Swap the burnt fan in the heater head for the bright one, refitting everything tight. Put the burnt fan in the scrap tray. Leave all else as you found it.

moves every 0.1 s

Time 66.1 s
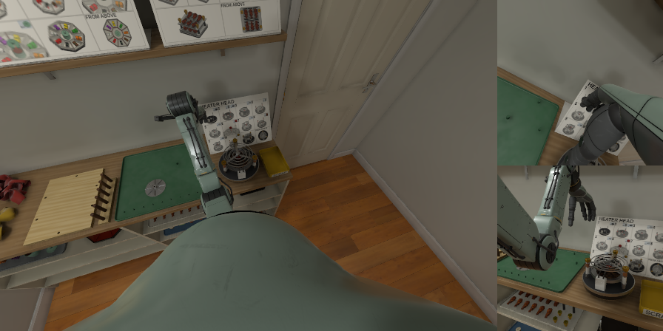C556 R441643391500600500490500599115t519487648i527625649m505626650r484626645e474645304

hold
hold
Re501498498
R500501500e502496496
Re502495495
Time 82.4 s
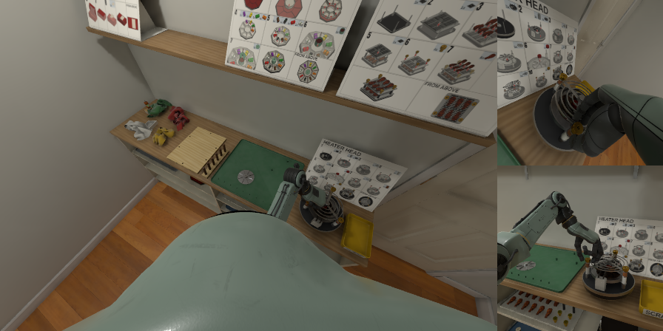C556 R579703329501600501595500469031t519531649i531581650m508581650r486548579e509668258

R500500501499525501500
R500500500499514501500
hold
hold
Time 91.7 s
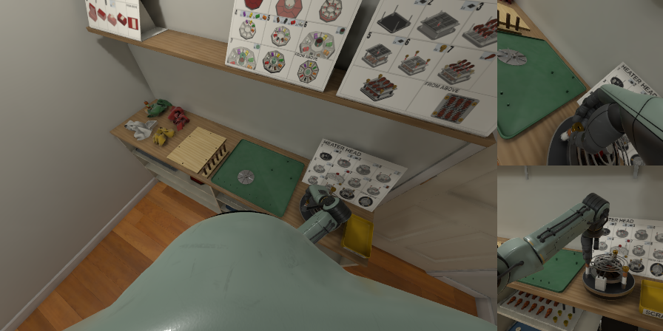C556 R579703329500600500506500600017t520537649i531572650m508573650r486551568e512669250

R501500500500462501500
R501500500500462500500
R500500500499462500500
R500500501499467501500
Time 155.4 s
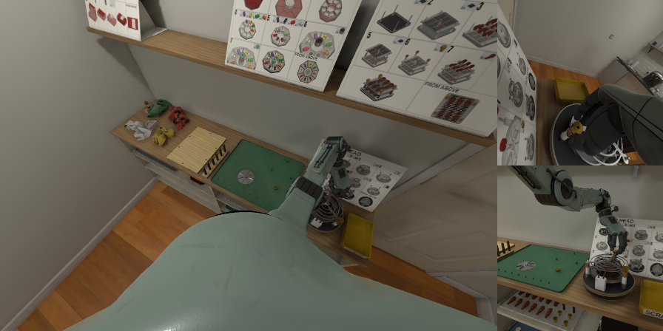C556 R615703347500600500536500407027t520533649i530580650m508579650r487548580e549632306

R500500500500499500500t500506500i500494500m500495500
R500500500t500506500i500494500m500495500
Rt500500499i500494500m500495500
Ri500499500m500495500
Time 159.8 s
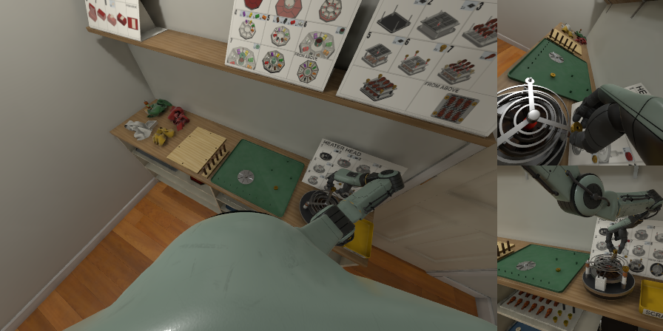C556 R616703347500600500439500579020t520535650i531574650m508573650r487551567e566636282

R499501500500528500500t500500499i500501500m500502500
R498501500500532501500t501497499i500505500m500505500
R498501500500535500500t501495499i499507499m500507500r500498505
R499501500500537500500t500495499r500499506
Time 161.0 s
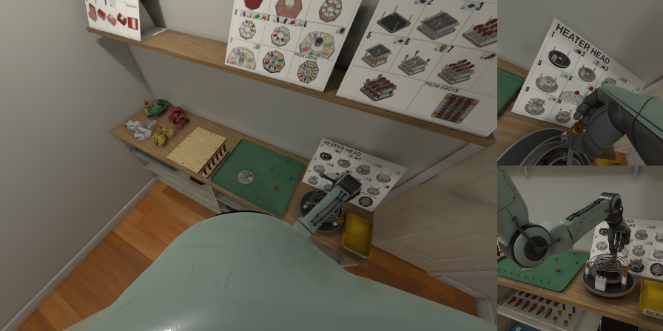C556 R615703347500600501577500564031t519531648i531581650m508581650r487548580e532662268

R500501501499531499500
R500501501499531499500
R500500500499531500500
R500500500499532500500
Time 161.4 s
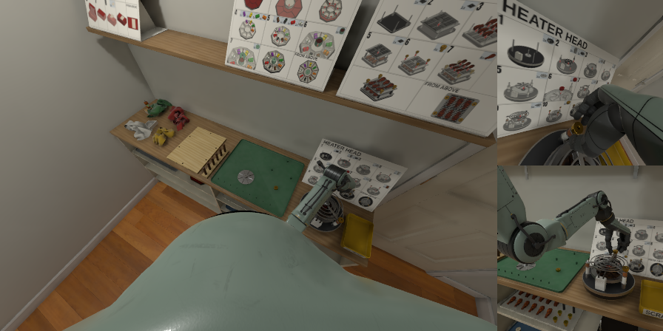C556 R616703347500600501597500522031t520531648i531581650m508581650r487548580e529661272

R500500501499534500500
R500500501499535500500
R500500500499536500500
R499500500499538500500
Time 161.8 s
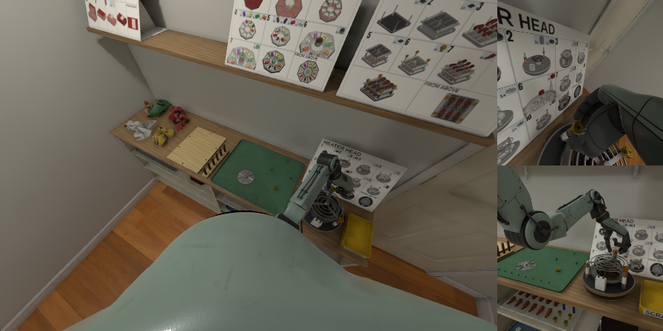C556 R615703347500600501595501469031t520531648i531581650m508581650r487548580e532657282

R500500501499539500500
R500500501498538500500
R500499500498536501500
R500499500499533501500
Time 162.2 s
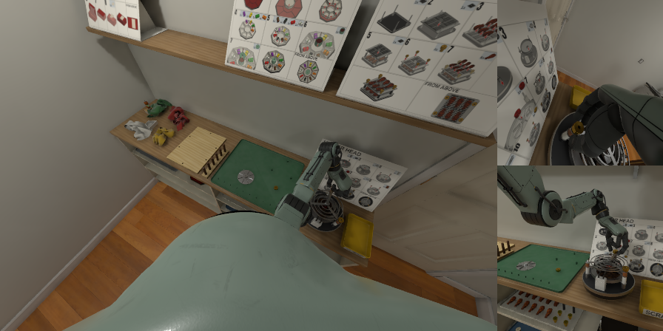C556 R615703347500600501564500423031t520531648i531581650m508581650r487548580e540646296

R500499499499530500500
R499499499499526500500
R499498500499518501500
hold
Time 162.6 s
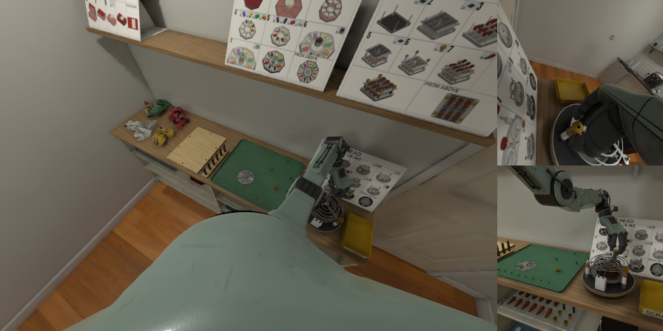C556 R615703347500600500536500407031t520531648i531581650m508581650r487548580e548633306

hold
R500500499i500499500
Rt500503500i500496500m501497500
Rt500504500i500495500m501495500
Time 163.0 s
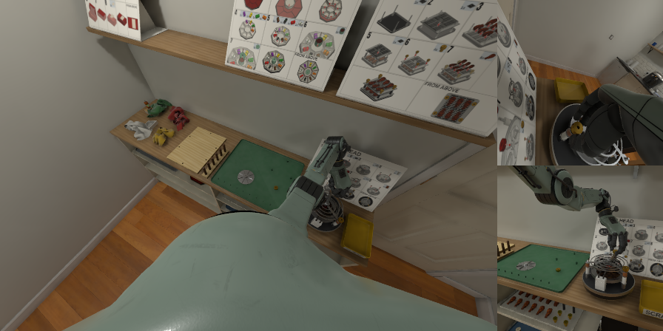C556 R615703347500600500536500407028t520532648i531578650m508579650r487548580e549632307

Rt500504500i500494500
Rt500504500i500494500m500495500
R500500500500499500500t500504500i500494500m500495500
Rt500499500i499499500m500495500
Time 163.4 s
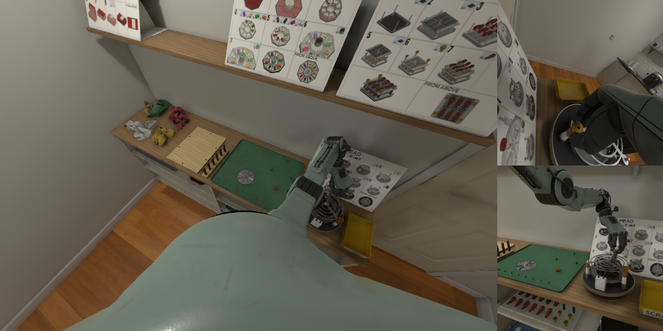C556 R615703347500600500537500407019t520535649i531573651m509574650r487548580e549632306

Rt500503499i499498499m500499499
R499500500500498500500t501509498i499496498m499497498r500501497
R499500501500490500500t501513497i499494498m499496498r500500496
R499500500500481500500i499494498
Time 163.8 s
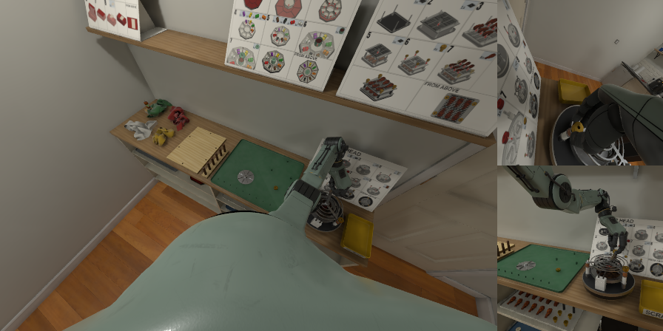C556 R615703347500600499547500412018t520537648i531573650m508574650r487548577e547635304

R499499500501473500500t500512497i499492498m500494498r500500497
R500500500501468499500t501513497r500500497
R500500500500465499500m500493497r500500497
R499500500500463499500t501513496r500501497
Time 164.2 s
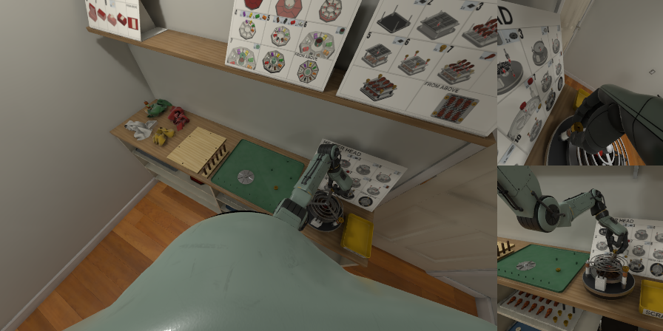C556 R615703347500600500583500444017t520537649i531572650m508574650r487548573e538649293

R500500500500462500500r500501497
R500500500500462500500
R500500500501463499500r500501497
R499500500501465499500
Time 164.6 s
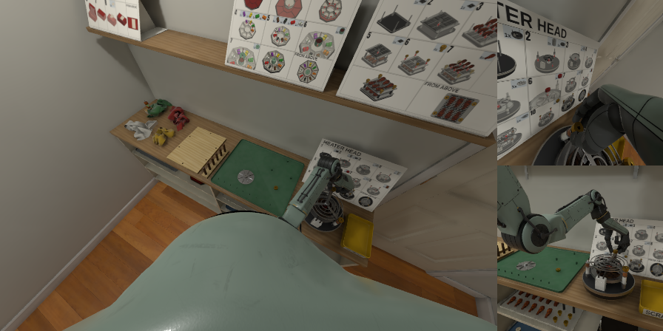C556 R615703347500600500600500498017t520537648i531572650m508574650r487550569e531658280

R500500500501466500500
R500500500501467500500r500501498
R500500500501468500500
R500500500500469500500
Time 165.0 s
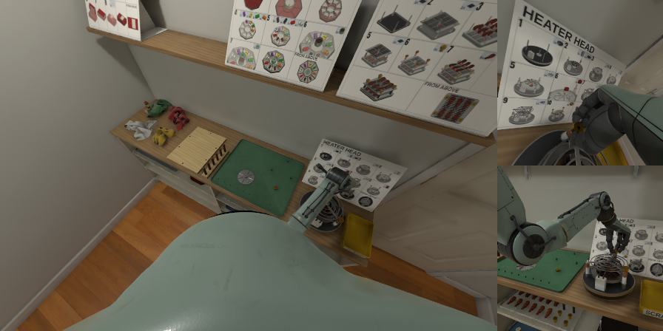C556 R615703347500600500589500546017t520537648i531572650m508573649r487551567e529662271

R500500500500470500500
R500500500500470500500
R500500500501469501500
R500500500501468501500
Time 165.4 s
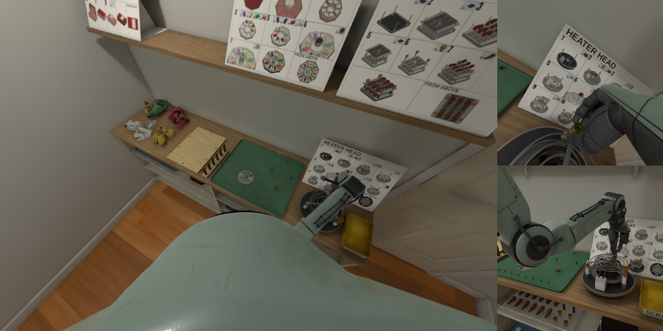C556 R615703347500600500558500581017t520537648i531572650m508573649r487551567e533661268

R500500500500468500500
R500500500500467500500
R500500500500466501500
R500500500500464501500
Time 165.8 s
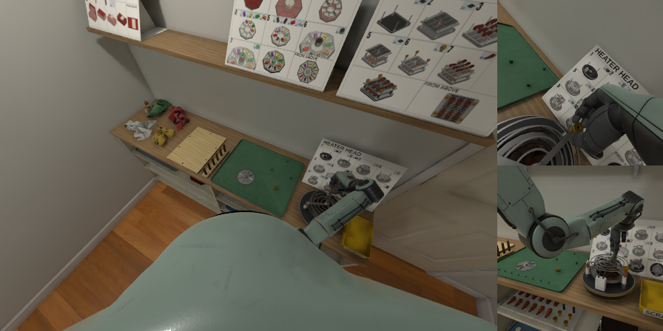C556 R615703347500600500511500599017t520537648i531571650m508573649r487551567e543657270

R500500500500463500500
R500500500500462500500
R500500500499464501500
R500500501499467501500
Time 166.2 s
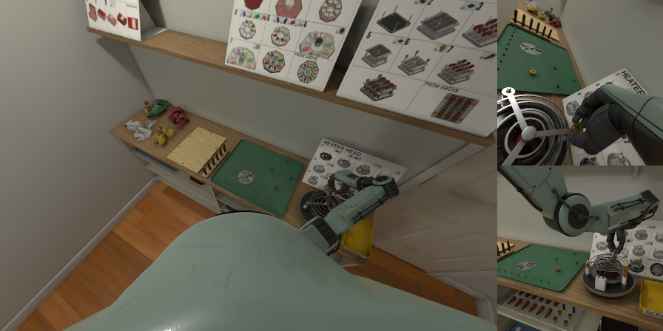C556 R615703347500600500457500590017t520537648i531571650m508573649r487551567e558646276

R500500501499470501500
R500500500499473500500
R499500500500480500500
hold
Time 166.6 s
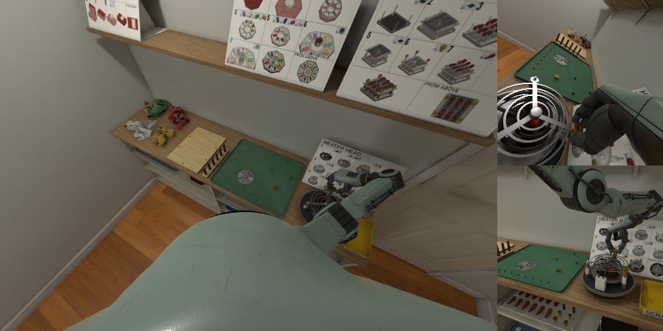C556 R615703347500600501429499570017t520537648i531571650m508573649r487551567e568633284

R499500500499498500500
R499500500
Rt499513496m500495498r500501500
Rt499507498i499496499m500497499
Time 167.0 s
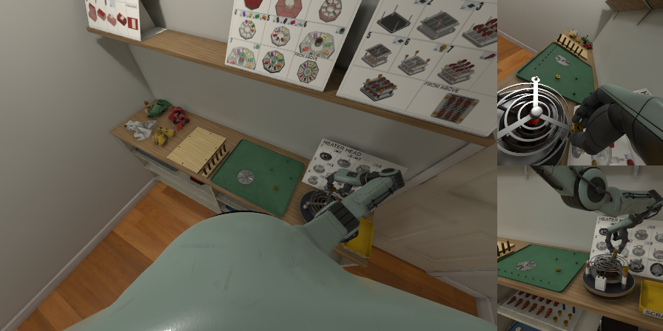C556 R615703347500600500429500570017t520536648i531571650m508573649r487552567e569632284

Rt500501500i500499500m500499500r500499500
R500500500500505500500t501500500i500501500m500501500r500499500
R500500500500514500500t501500500i500501500
R500500500500522500500t501500500i500502500m500501500
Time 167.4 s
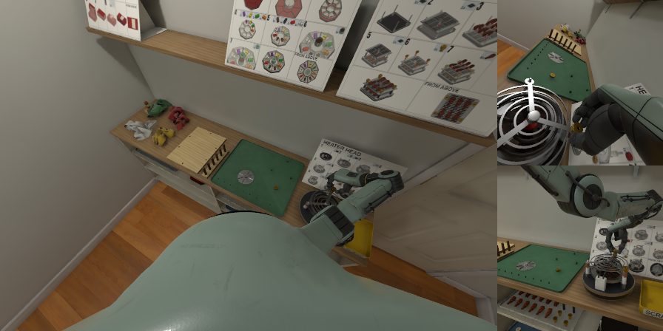C556 R615703347500600500439500580020t520535649i531573650m508575650r487551567e566636282

R500501500500528500500t500499500m500501500
R499501500500531500500t500495500i500505500m500504500
R499500500500534500500t500494500i499509500m500506500r500499505
R499500500500537499500t500497500i499507500r500499507
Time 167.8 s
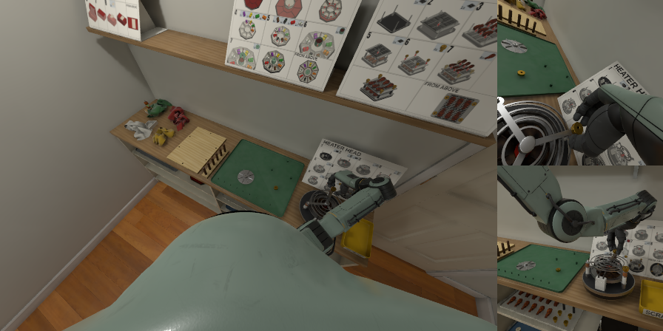C556 R615703347499600500485500599031t520530649i531580650m508579650r487550570e554649274

R499501500500537499500i500503500r500500508
R500501500500536500500t499502500r500499507
R500500500500535500500r500499505
R500500500500534499500r500499503
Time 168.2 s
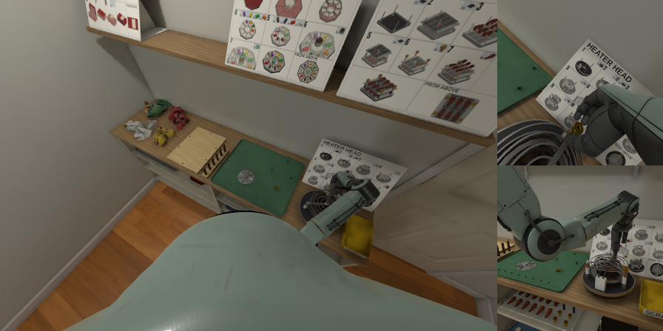C556 R615703347499600500538500592031t519531649i531581650m508581650r487549578e540658269

R500500500500533499500r500499502
R499500501500531499500
R499501501499530499500
R500501500499530499500
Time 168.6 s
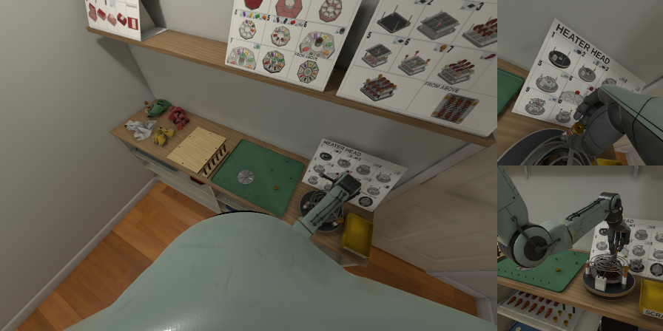C556 R615703347499600501577500564030t519531649i531581650m508581650r487548580e532662268

R501501500499531499500
R500500501499531499500
R500500501499531500500
R500500501499532500500
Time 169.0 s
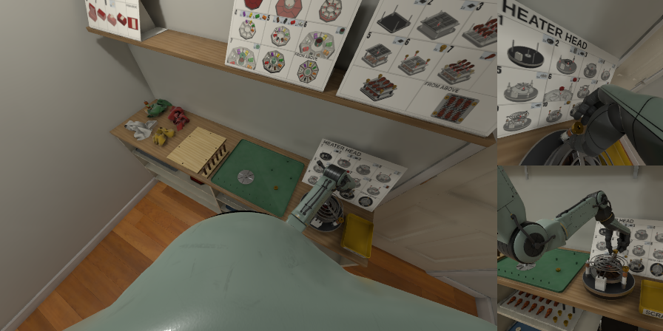C556 R615703347500600501598500522030t519532649i531581650m508581650r487548580e529661272

R500500500499533500500
R500500500499534500500
R500500501499536500500
R500500501498538500500
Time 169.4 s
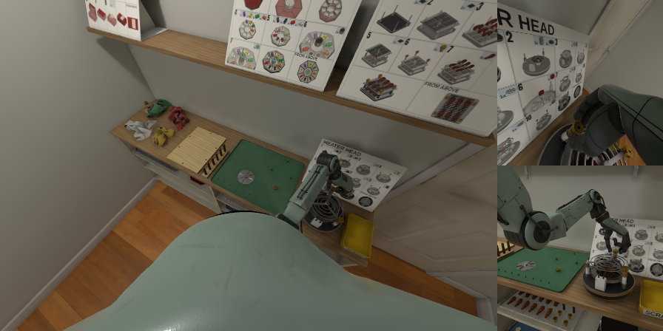C556 R615703347500600502595500469030t519532649i531581650m508581650r487548580e532657282

R500500501498538500500
R500500501499538501500
R500500500499536501500
R500499499499534501500
